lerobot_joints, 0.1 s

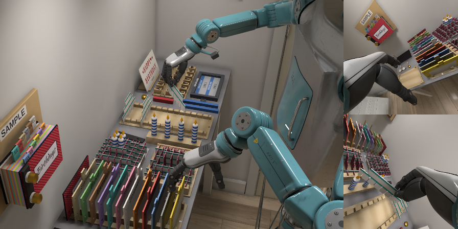R joints 5 67 -16 111 57 -41 8, 447 -362 198, 14 3 -99, 92 36 14, 0, tips 15 40 124, 24 52 125, 7 53 125. L joints 40 59 -48 139 35 -89 64, 390 230 267, 0 0 -100, -100 0 0, 96, tips 15 12 123, 21 -106 124, 4 -106 125. Torso joints 436. Base. Camera 480 1007 1016, -2 -82 -57, -100 0 3
{"right_j1.pos": 4.5, "right_j2.pos": 67.2, "right_j3.pos": -16.1, "right_j4.pos": 111.3, "right_j5.pos": 56.8, "right_j6.pos": -41.4, "right_j7.pos": 7.6, "right_grip.pos": 0, "right_thumb_x.pos": 14.9, "right_thumb_y.pos": 40.1, "right_thumb_z.pos": 124.1, "right_index_x.pos": 24.0, "right_index_y.pos": 52.0, "right_index_z.pos": 125.3, "right_middle_x.pos": 6.6, "right_middle_y.pos": 52.5, "right_middle_z.pos": 125.4, "left_j1.pos": 40.0, "left_j2.pos": 58.7, "left_j3.pos": -48.2, "left_j4.pos": 138.8, "left_j5.pos": 35.0, "left_j6.pos": -88.5, "left_j7.pos": 63.9, "left_grip.pos": 100, "left_thumb_x.pos": 15.2, "left_thumb_y.pos": 12.0, "left_thumb_z.pos": 123.1, "left_index_x.pos": 21.2, "left_index_y.pos": -105.7, "left_index_z.pos": 124.2, "left_middle_x.pos": 4.1, "left_middle_y.pos": -106.2, "left_middle_z.pos": 125.3, "t1.pos": 436.5, "forward.pos": 0.0, "left.pos": 0.0, "turn_left.pos": 0.0}

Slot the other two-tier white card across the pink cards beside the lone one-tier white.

{"right_j1.pos": 12.9, "right_j2.pos": 63.2, "right_j3.pos": -22.7, "right_j4.pos": 110.6, "right_j5.pos": 62.4, "right_j6.pos": -44.5, "right_j7.pos": -3.4, "right_grip.pos": 0, "right_thumb_x.pos": 16.0, "right_thumb_y.pos": 48.9, "right_thumb_z.pos": 121.2, "right_index_x.pos": 22.8, "right_index_y.pos": 47.5, "right_index_z.pos": 123.5, "right_middle_x.pos": 6.1, "right_middle_y.pos": 47.8, "right_middle_z.pos": 123.3, "left_j1.pos": 39.9, "left_j2.pos": 58.7, "left_j3.pos": -48.2, "left_j4.pos": 138.8, "left_j5.pos": 35.0, "left_j6.pos": -88.4, "left_j7.pos": 63.9, "left_grip.pos": 100, "left_thumb_x.pos": 15.2, "left_thumb_y.pos": 12.0, "left_thumb_z.pos": 123.1, "left_index_x.pos": 21.2, "left_index_y.pos": -105.7, "left_index_z.pos": 124.2, "left_middle_x.pos": 4.1, "left_middle_y.pos": -106.2, "left_middle_z.pos": 125.3, "t1.pos": 436.4, "forward.pos": 0.0, "left.pos": 0.0, "turn_left.pos": 0.0}
